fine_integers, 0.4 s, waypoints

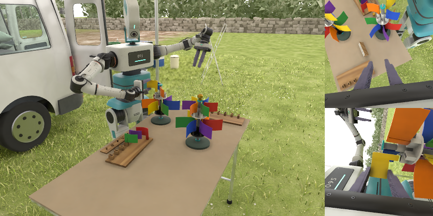R 253 -19 1059, -35 94 0, 0 0 -100, 54. L 399 341 1159, -2 -42 -91, -100 5 1, 38. Base. Camera 1439 -1085 1527, -65 66 -38, 71 70 -1
25311,-1944,105892,-15549,-2741,2802,5401,39897,34052,115884,19290,-20196,4202,3757,0,0,0

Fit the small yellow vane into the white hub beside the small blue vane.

25252,-1856,105231,-15553,-2744,2806,4434,39908,34057,115883,19287,-20193,4206,3757,-17,1,-2
